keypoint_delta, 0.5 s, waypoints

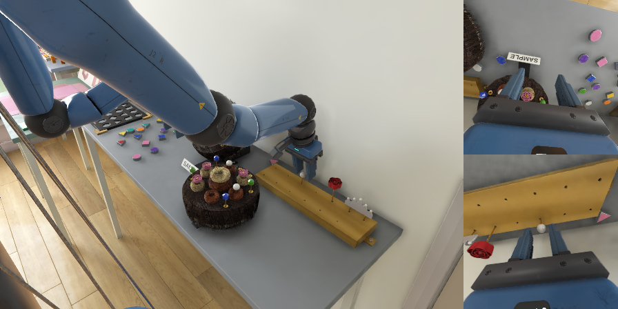R 205 548 750, 20 97 16, -64 0 77, 35. L -196 473 888, 5 100 4, -64 0 77, 63. Camera 620, -1 54 84, 100 2 0

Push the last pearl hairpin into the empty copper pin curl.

R498506500485500520517501482 L501500500498499499498500500
